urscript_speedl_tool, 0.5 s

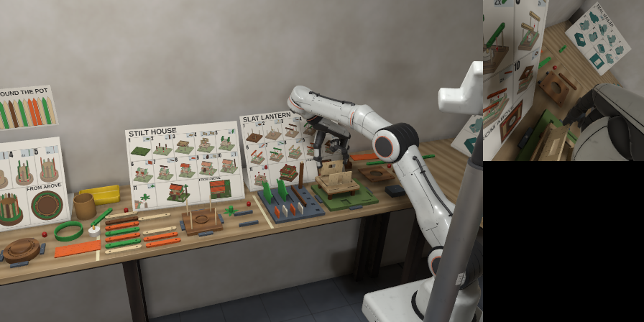R 348 752 1422, 6 98 -19, 96 0 29, 57, tips 22 14 177, 22 121 178, 9 64 89, -15 61 80, -31 59 73. Base. Camera 871, 0 46 89, 100 1 0

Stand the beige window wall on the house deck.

speedl(in_tool([0.000, 0.002, 0.007, 0.00, 0.00, 0.00]), a=5)
rq_move(176)
set_thumb([0.000, 0.000, 0.000])
set_index([0.000, 0.000, 0.000])
set_middle([0.000, 0.000, 0.000])
set_ring([0.000, 0.000, 0.000])
set_little([0.000, 0.000, 0.000])
set_base([0.000, 0.000, 0.000])
